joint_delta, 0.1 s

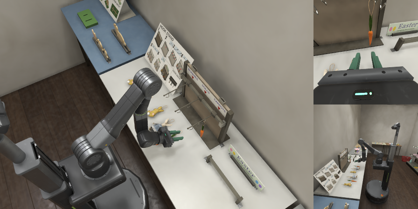R joints -8 65 118 17 -69 -2, 546 -53 100, 90 -14 -42, -14 -99 4, 33. Torso joints 505. Base. Camera 141 -625 1456, 24 51 -83, 87 -49 -4

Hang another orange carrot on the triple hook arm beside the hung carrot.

R511447513456627504500 B500500500
